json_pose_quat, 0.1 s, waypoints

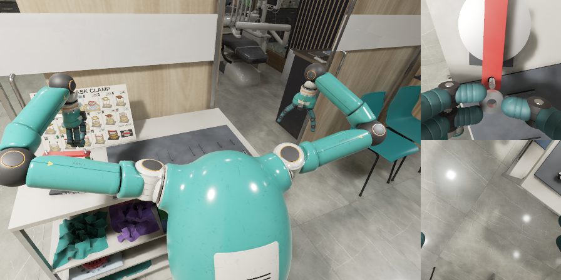R 324 -412 262, 0 0 -100, 67 74 0, 126, tips 0 -75 146, 12 74 147, -12 74 147. L 350 478 229, 0 0 -100, 100 -9 0, 14, tips 0 18 130, 12 -12 130, -12 -14 131. Base. Camera -423 205 810, 76 -23 -61, -23 -97 8
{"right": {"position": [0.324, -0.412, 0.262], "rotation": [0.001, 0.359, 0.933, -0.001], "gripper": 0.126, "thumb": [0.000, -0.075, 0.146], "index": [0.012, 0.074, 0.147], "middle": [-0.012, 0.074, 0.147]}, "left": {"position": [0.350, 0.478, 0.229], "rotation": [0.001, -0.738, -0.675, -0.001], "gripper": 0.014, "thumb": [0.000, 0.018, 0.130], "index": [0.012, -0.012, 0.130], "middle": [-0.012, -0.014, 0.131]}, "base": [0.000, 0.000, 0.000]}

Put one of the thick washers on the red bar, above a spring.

{"right": {"rotation": [-0.001, 0.352, 0.936, 0.001]}, "left": {"position": [0.351, 0.476, 0.214], "gripper": 0.000, "thumb": [0.000, 0.015, 0.129], "index": [0.012, -0.010, 0.129], "middle": [-0.012, -0.012, 0.130]}, "base": [0.000, 0.001, 0.001]}
